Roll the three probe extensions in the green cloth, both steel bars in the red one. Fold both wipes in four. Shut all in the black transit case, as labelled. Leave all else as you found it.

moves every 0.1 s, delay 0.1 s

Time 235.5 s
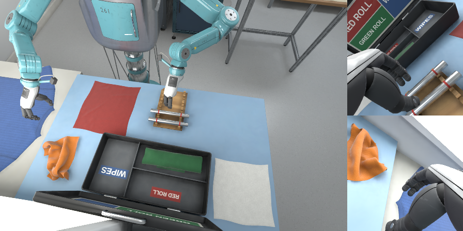C562 R350678348501600501450501413066t515506624i521587625m504587625e325633433 L493670359500600500522500597034t515477624i521429626m504429625e554622431

hold
hold
hold
hold
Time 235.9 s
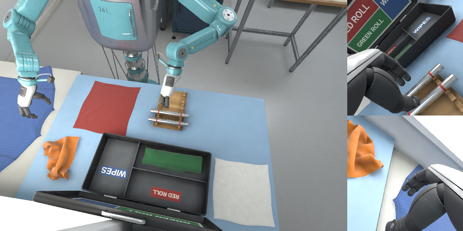C562 R349678348501600501450501413066t515506624i521587625m504587625e325633433 L492670359500600500522500597034t515477625i521429626m504429625e553622432

hold
hold
hold
R504500503500498500500t500501500 L500501500
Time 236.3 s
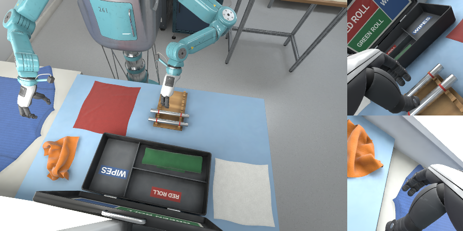C562 R349678348501600501450501413066t515506624i521587625m504587625e325633433 L492670359500600500522500597034t515477624i521429626m504429625e553622432

R508501506500496500500t500502500i500498500m500499500 L501502500
R513501510500494500500t500505500i500497500 L502504499500499500500
R518501513499492500500t500503500m500498500 L502505498
R522502516499490500500t500505500i500497500 L502506498
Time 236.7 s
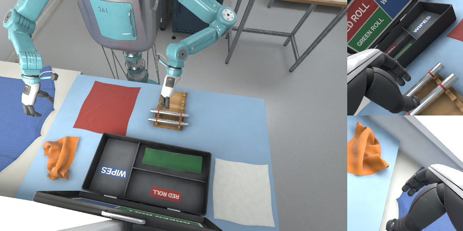C562 R354678352501600500458501409061t515509624i521584625m504586625e323634436 L493672359500600500521500598034t515477624i521429626m504429625e553622432

R524502518500489500500t500510500i500493500m500496500 L502507499500499500500
R525502519500489500500t500501500i500499500m501500500 L502507499
R526501519499488500500t500506500i500495500m500497500 L503507498500499500500t500501500i500499500
R526502519499488500500t500499500i501500500m500497500 L503507498500499500500
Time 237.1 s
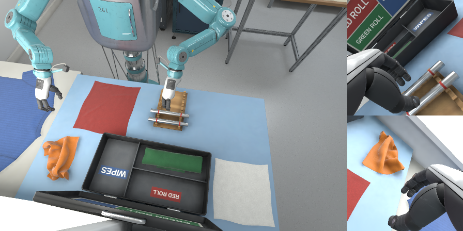C562 R365679360500600499474499404052t515515624i521580625m504584625e322636439 L494675358500600500520500598034t515477624i521429626m504429625e553623432

R525502519500488500500t500501500i500498500 L502507498500499500500
R525502519500489500500t500501500i500499500m500499500 L502507499500499500500
R525502519500489500500t500506500i500495500m500499500 L503507499500499500500m500499500
R526502519499488500500t500502500i500498500m500496500e500501501 L503507498500499500500
